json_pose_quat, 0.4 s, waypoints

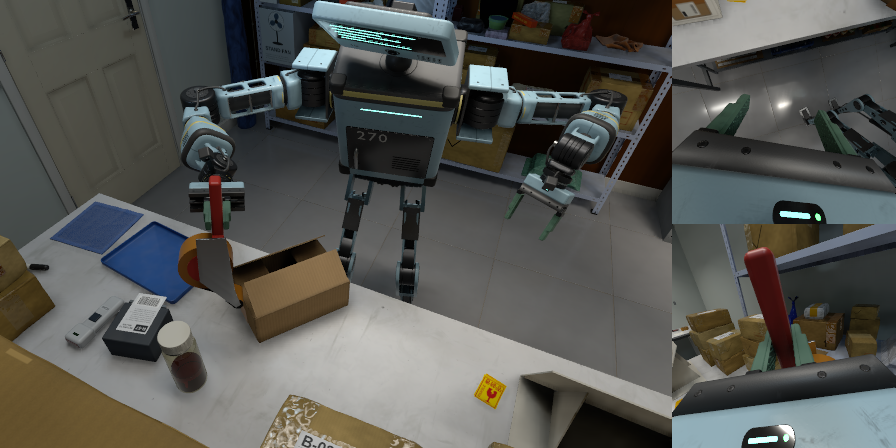R 701 -269 1170, 90 42 13, 41 -91 11, 22. L 343 392 995, 32 -26 -91, -62 -79 1, 91. Base. Camera 1258 77 1729, -73 -15 -67, -22 98 2
{"right": {"position": [0.701, -0.269, 1.170], "rotation": [0.122, -0.637, -0.178, -0.740], "gripper": 0.022}, "left": {"position": [0.343, 0.392, 0.995], "rotation": [0.072, 0.924, -0.320, 0.198], "gripper": 0.091}, "base": [0.000, 0.000, 0.000]}

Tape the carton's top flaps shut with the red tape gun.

{"right": {"position": [0.701, -0.269, 1.171], "rotation": [0.121, -0.635, -0.179, -0.741], "gripper": 0.000}, "left": {"position": [0.343, 0.393, 0.995]}, "base": [-0.025, -0.058, 0.045]}
